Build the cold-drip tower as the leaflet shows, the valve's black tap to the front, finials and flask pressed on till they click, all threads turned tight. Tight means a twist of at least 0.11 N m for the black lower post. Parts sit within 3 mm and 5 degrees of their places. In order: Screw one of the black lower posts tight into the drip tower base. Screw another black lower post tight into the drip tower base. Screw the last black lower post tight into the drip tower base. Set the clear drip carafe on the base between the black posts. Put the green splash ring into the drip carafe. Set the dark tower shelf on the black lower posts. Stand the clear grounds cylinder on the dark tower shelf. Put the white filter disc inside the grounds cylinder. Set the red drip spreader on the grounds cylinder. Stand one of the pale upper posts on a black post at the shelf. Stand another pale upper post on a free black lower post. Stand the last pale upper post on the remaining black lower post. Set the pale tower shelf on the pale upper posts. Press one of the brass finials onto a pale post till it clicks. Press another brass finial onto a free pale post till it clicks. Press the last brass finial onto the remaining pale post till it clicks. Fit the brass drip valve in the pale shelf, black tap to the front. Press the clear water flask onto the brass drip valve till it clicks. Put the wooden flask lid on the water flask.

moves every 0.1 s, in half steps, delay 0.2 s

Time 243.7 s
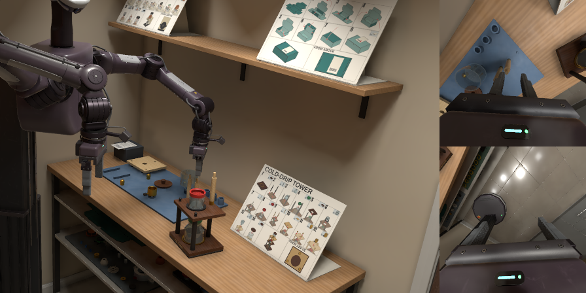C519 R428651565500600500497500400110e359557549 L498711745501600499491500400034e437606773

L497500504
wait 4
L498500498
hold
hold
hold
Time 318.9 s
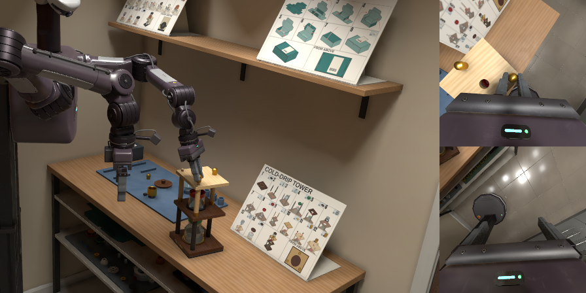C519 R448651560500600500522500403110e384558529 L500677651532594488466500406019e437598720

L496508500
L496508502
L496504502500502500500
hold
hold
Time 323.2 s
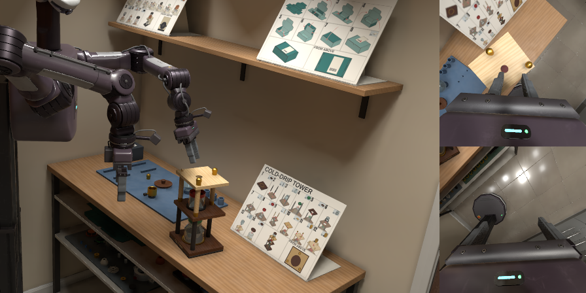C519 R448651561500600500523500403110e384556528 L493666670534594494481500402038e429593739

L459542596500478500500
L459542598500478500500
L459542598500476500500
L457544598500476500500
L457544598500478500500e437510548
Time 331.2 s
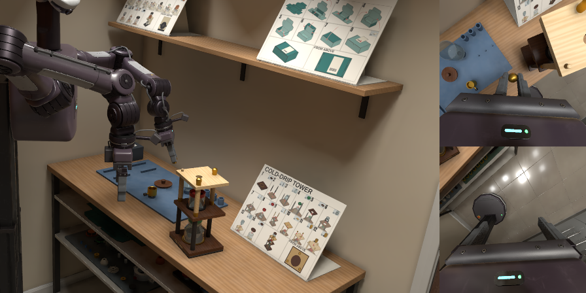C519 R448651560500600500522500403110e384557528 L476681702534594500500500400019e411598759

L526470418500520500500
L520484433500518500500
L513500458500512498500
L506512481498506498500
L500512496
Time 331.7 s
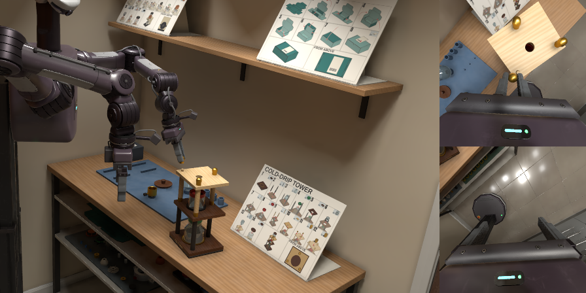C519 R448651560500600500522500403110e384557528 L483673680533594493480500402019e423596747

hold
hold
hold
hold
L496502500
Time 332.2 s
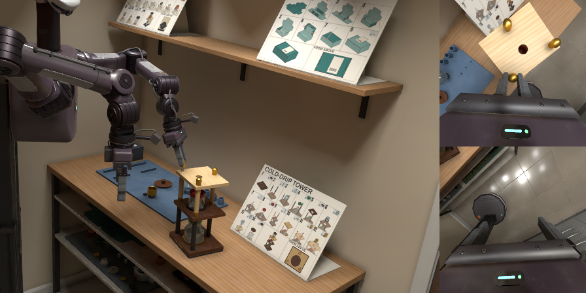C519 R448651561500600500523500403110e384557528 L484675679533594492478500402019e424597747

L496504502
L496506502
L496508502
L496508502
L498508502
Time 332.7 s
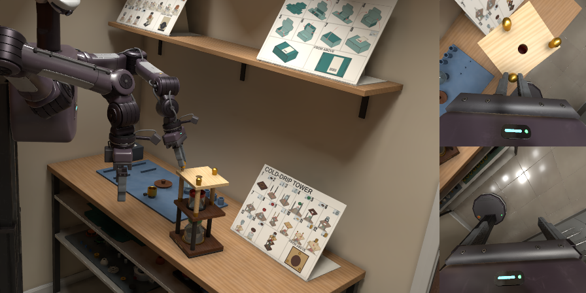C519 R448651560500600500522500403110e384557528 L484676679533594492478500402019e424598747

L498508500e503498496
L496508500
L496508502
L496508502500500500500
hold
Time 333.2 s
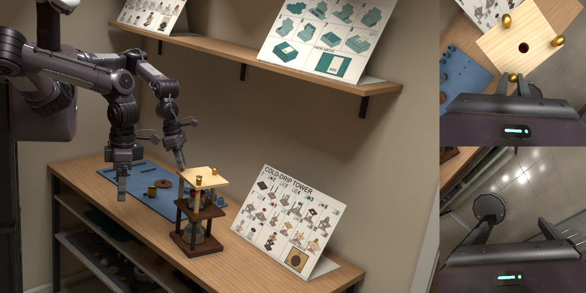C519 R448651560500600500522500403110e384557528 L484679678533594492478500402019e424598746

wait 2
L496506502
L496510502
L496514502
L496518502
L496522502
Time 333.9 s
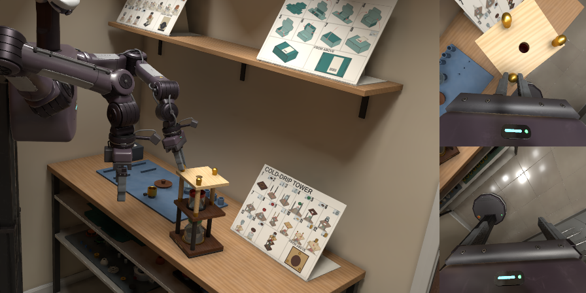C519 R448651560500600500523500403110e384557528 L484679678534594492478500402019e424599746

L496526502
L494530503
L495534505
hold
hold
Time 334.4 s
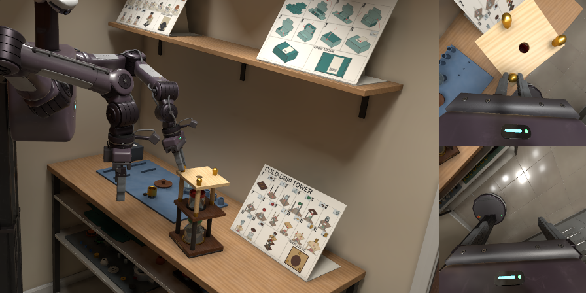C519 R447651560500600500523500403110e385557528 L484680678536593492478500402019e424599747

hold
hold
L493522505
L493514505
L494506503
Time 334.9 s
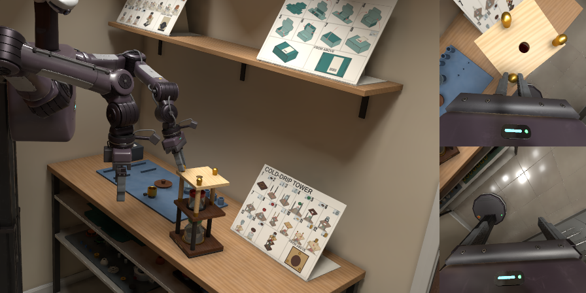C519 R447651560500600500522500403110e385557528 L484680678535593492478500402019e424600747

L494500503502500504516
L494498503
hold
hold
hold
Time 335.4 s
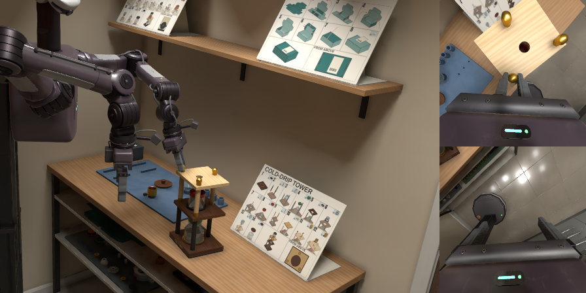C519 R448651560500600500522500403110e384557528 L484680678533594493478500402032e424599746

hold
hold
hold
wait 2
L495500505
hold
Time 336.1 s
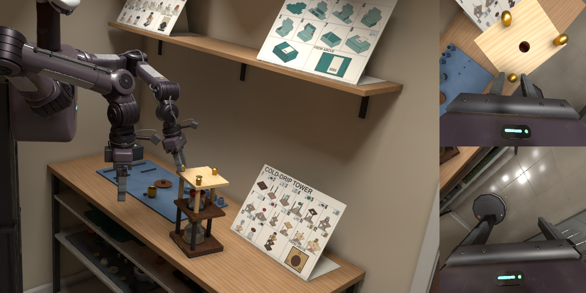C519 R448651560500600500522500403110e384557528 L484680679533594493478500402035e424599746

hold
hold
L496476500
L496454502
L491452509
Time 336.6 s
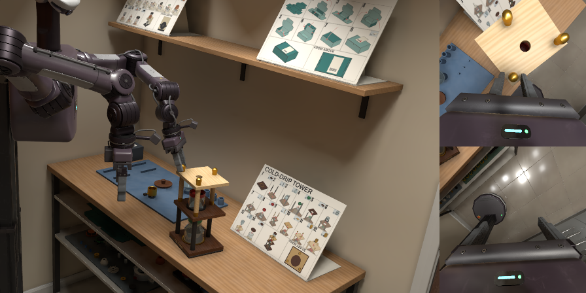C519 R448651560500600500522500403110e384557528 L483680679533594493478500402035e424599746

L480466519500498502523e488476514
L462492539501496506500
L444522557501496508500
L436546568501494510500
L438558574501494510500
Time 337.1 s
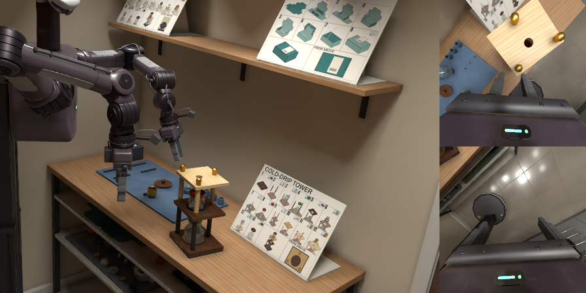C519 R448651560500600500522500403110e384557528 L476674687530595494480500402039e418595753

L440564574501494510500
L444564571501494510500
L448566573501494510500e448518533
L455568574501494510500e451514528
L459568577501494510500
